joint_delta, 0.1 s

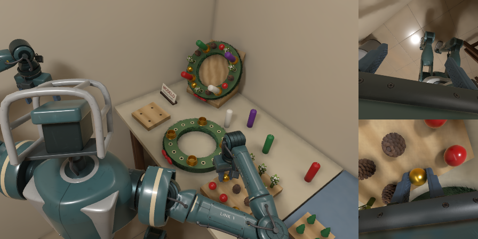R joints 127 104 -116 129 -90 104 2, 276 -419 848, -1 0 -100, -43 91 0, 30. L joints -4 126 40 113 -43 101 -137, 302 286 1084, 0 0 -100, 0 -100 0, 110. Torso joints 254. Base. Camera -351 -334 1716, 72 12 -68, 19 -98 2

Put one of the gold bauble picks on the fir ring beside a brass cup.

R501499503500503503501497
